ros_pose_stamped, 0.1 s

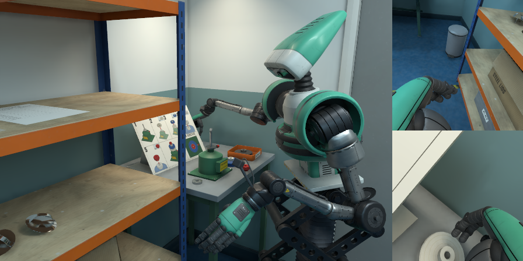R 416 -771 83, 2 1 -100, 86 -52 1, 44, tips 15 17 124, 24 76 125, 6 76 125, -10 41 66, -21 39 60. L 416 303 76, 53 -47 -71, -53 -83 16, 96, tips 15 12 123, 21 -106 124, 4 -106 125, -13 -107 122, -28 -104 102. Base. Camera 489 1128 569, -4 -97 -24, -100 4 0
right_pose: {position: {x: 0.4158, y: -0.7712, z: 0.0833}, orientation: {x: 0.871, y: 0.491, z: 0.012, w: 0.001}}
right_gripper: {position: 0.0443}
right_thumb: {thumb_x: 0.0146, thumb_y: 0.0170, thumb_z: 0.1243}
right_index: {index_x: 0.0236, index_y: 0.0764, index_z: 0.1255}
right_middle: {middle_x: 0.0061, middle_y: 0.0761, middle_z: 0.1251}
right_ring: {ring_x: -0.0097, ring_y: 0.0406, ring_z: 0.0656}
right_little: {little_x: -0.0213, little_y: 0.0391, little_z: 0.0595}
left_pose: {position: {x: 0.4156, y: 0.3034, z: 0.0757}, orientation: {x: 0.894, y: -0.232, z: 0.339, w: 0.176}}
left_gripper: {position: 0.0960}
left_thumb: {thumb_x: 0.0150, thumb_y: 0.0120, thumb_z: 0.1231}
left_index: {index_x: 0.0211, index_y: -0.1057, index_z: 0.1242}
left_middle: {middle_x: 0.0040, middle_y: -0.1062, middle_z: 0.1253}
left_ring: {ring_x: -0.0126, ring_y: -0.1069, ring_z: 0.1215}
left_little: {little_x: -0.0282, little_y: -0.1044, little_z: 0.1022}
base: {forward: 0.0000, left: 0.0000, turn_left: 0.000}

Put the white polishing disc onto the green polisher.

right_pose: {position: {x: 0.4203, y: -0.7806, z: 0.0849}, orientation: {x: 0.868, y: 0.497, z: 0.002, w: 0.001}}
right_thumb: {thumb_x: 0.0147, thumb_y: 0.0170, thumb_z: 0.1243}
right_index: {index_x: 0.0237, index_y: 0.0768, index_z: 0.1254}
right_middle: {middle_x: 0.0060, middle_y: 0.0758, middle_z: 0.1251}
right_ring: {ring_x: -0.0098, ring_y: 0.0408, ring_z: 0.0649}
right_little: {little_x: -0.0209, little_y: 0.0391, little_z: 0.0589}
left_pose: {position: {x: 0.4155, y: 0.3033, z: 0.0758}, orientation: {x: 0.894, y: -0.232, z: 0.339, w: 0.176}}
base: {forward: -0.0001, left: 0.0001, turn_left: -0.001}
